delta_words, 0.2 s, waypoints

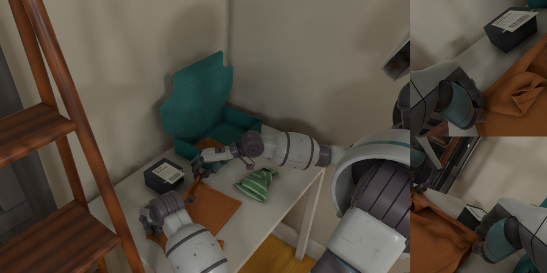R -35 947 1047, -48 88 0, -88 -48 -1, 0, tips 22 52 152, 31 70 154, 6 67 153. L -188 975 795, 0 100 1, 70 0 -71, 5, tips 21 -45 153, 30 -71 155, 6 -71 155. Base. Camera 999, -1 58 81, 100 1 0

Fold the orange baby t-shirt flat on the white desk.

R right 6 up 2 near 4 cw 5 tipleft 2t501517493i499485494m500495497 L up 1 ccw 1 open 1t501500500i500500500m500499500 B501499500
